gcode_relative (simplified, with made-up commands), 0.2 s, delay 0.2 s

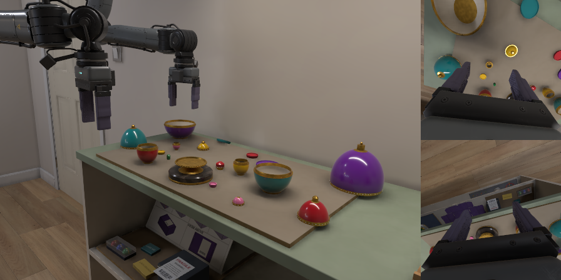R 399 -80 180, 0 0 -100, -98 17 0, 86. L 280 320 165, 0 0 -100, 99 17 0, 82. Base. Camera 1078 -466 335, -63 73 -26, 76 66 2

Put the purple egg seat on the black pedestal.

M100 (base) 22.3 -19.6 4.6
